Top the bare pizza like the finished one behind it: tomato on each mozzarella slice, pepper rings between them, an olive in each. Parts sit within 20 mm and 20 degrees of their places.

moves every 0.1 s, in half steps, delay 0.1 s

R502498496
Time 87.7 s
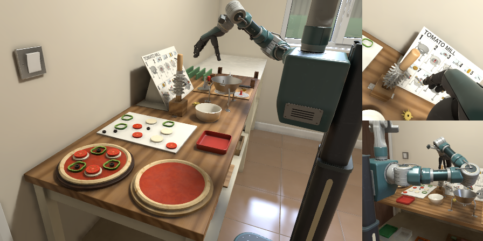C525 R532554543501600500412501548096t515488623i521606624m504606625r487607622l472604602e616543569

Rm500498500
Ri498500500m500481499r500489501l500498501
Ri496500500m500456485r500458494l502476507
Ri495500500m502444462r502436467l506446496
Ri496500500m502457456r503447447l507438468
R500500498m502480467r502475452l504460454
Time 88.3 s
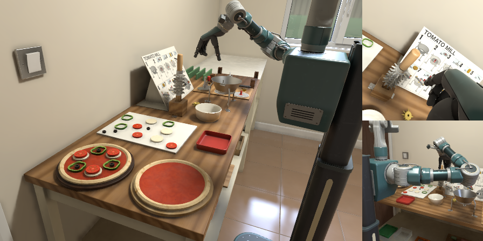C525 R532554543501600499412501548077t515488623i517605624m505554601r488552605l475565607e616543569

Rl502486464
Rm500498493r500500493
Ri500497501m500500495r500500497l501501493
R502484496t500506501i500489501
R502460496502500502500t500511502i500484500
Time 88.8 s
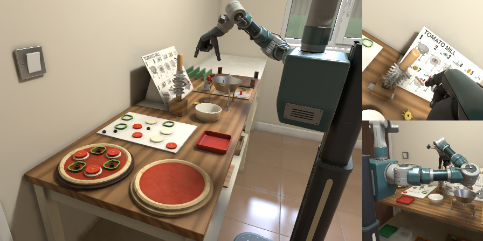C525 R532554543501600499412501548071t515488623i515604624m506543575r490540567l479539561e616543569

R502432496t500512501i500486496l500500499
R500412496t500511499i500494498
R500412494t500510494i500497496e474456493
R502428494t500504499i500495497e488454492
R504454496t500505502i500491497m500500497r500500497l501500497e498466494
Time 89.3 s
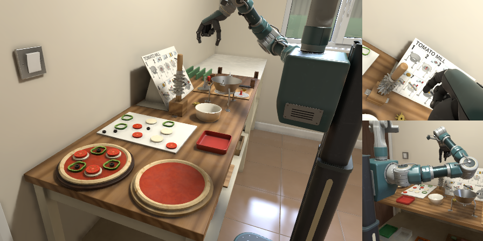C525 R532535543500600500412500548044t515506622i516587621m506544574r490540566l478539559e611535568

R502478498t500499500i500501499m501500500r500500501l501500500e502484498
Rt500502499i500501500m500500501r500500501
Rt500505500i500499500m500500499r500501500l501500500
Rt499500496i499502500m500500501r500500501l500500501
Rt500501500i500499500m501500500r500501500
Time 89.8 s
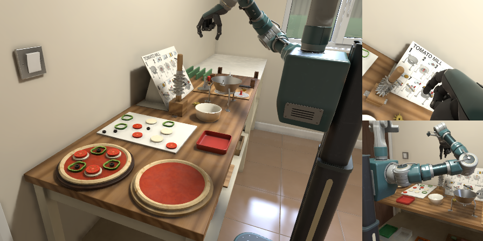C525 R532531543500600500412500548039t515509623i516583620m506544573r490540565l479539559e610530568

R502498496t500504500i500497500m500500498r500500498l500500498
R502498494t500498499i500502500m500500501r500500501l500500501
Rt500498497r500500501l500500501
R502498494l500500501
Rt499499498i500502500
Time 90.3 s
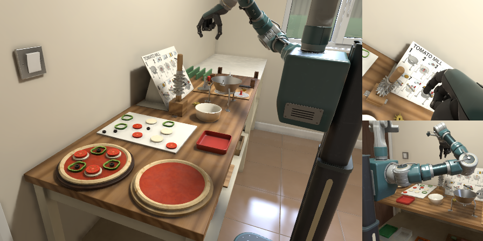C525 R532531543500600500412500548041t515508620i515585620m506543574r490540566l479539560e610530568

Rt500500499
Rt499500500 B500501502
Rt500499500 B500508511
B499521528
B498535547
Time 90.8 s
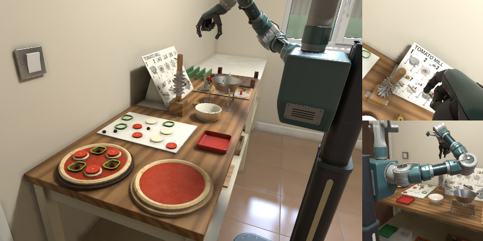C525 R530531540500600500412500547043t515507619i515586620m506543575r490540566l478539559e608530567

B498545560
B498548565
B497547563
B497539554
B498528538
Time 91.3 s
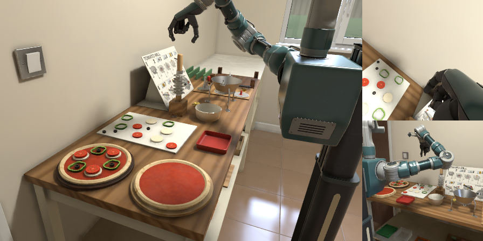C525 R501531498500600501404500527043t515507619i515586620m506543575r490540566l478539559e574530543

B499513519
hold
hold
hold
hold
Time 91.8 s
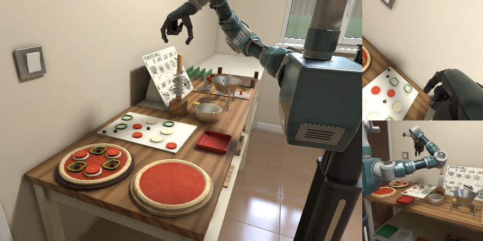C525 R497531489500600500402500522043t515507619i515586620m506543575r490540566l478539559e565531534

hold
hold
hold
hold
hold
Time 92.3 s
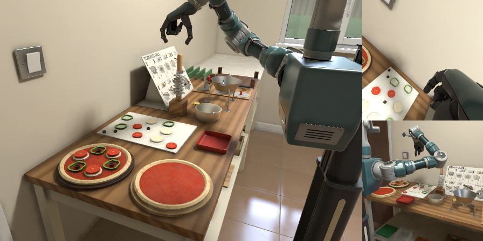C525 R496531488500600500402500522043t515507619i515586620m506543575r490540566l478539559e564530534

hold
R500504494
R498512491e509500504
R493524486e515496506
R490534481
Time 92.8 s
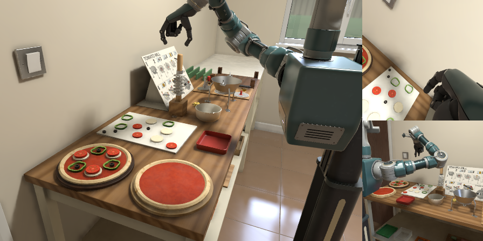C525 R496533487500600500402500522043t515507619i515586620m506543575r490540566l478539559e565530534

R485554471500498500500
R478572465
R474590458500498500500
R472598456500496500500
R474604456
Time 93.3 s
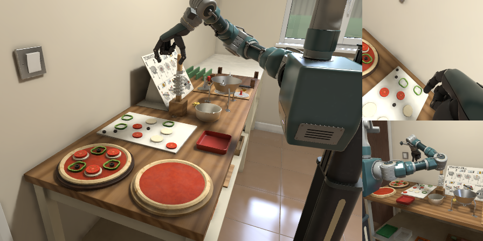C525 R491551480500600500402500520043t515507619i515586620m506543575r490540566l478539559e563534534

R476606459499496502500
R475608461499496502500
R477608463
R479610468500498500500
R484608473500496500500
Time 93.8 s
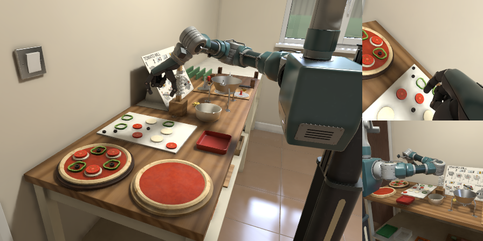C525 R484579470500600500402500517043t515507619i515586620m506543575r490540566l478539559e557546532

R490594481
R495578486
R498556491
R499540496
R501524498
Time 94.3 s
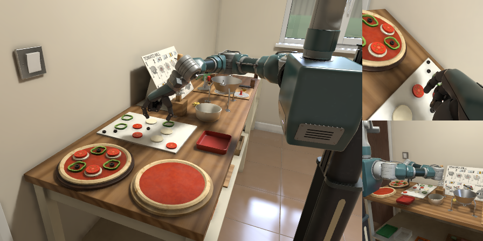C525 R482600466500600500401500516043t515507619i515586620m506543575r490540566l478539559e555556530

R502514499
hold
R501500498
hold
hold
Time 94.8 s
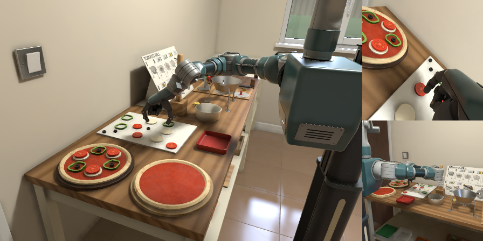C525 R482603467500600500401500516043t515507619i515586620m506543575r490540566l478539559e556558530

R503504497e505494505
R502510499
R500518500
R499528502
R499542502
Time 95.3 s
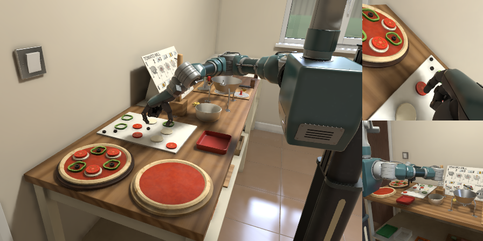C525 R482606467500600500401500516043t515507619i515586620m506543575r490540566l478539559e556558530

R499554502
R499558502
R499552502
R500540500499498502500
R501528498
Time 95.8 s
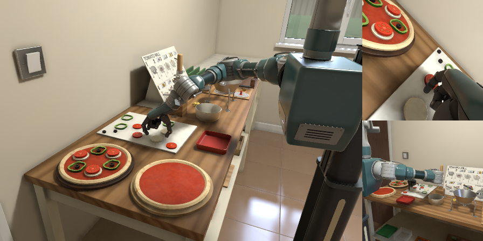C525 R481619468500600500401500516043t515507619i515586620m506543575r490540566l478539559e557563530

R501516498
R501510496
hold
R502504499t501501500
hold
hold
